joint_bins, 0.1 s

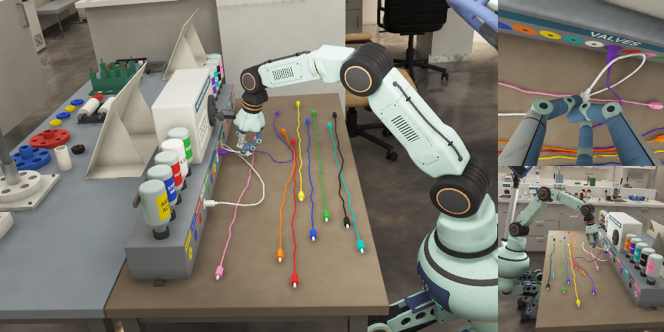R joints 53 24 76 14 57 74, 421 -476 76, 19 -21 -96, -65 -76 4, 6, tips 0 -6 144, -11 -6 126, -4 13 148. Torso joints 12. Base. Camera 725 904 767, -20 -86 -47, -96 27 -9

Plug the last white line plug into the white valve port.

131 129 130 138 125 105 0 128 128 128 128 128 128 128 128 128 128 128 128 128
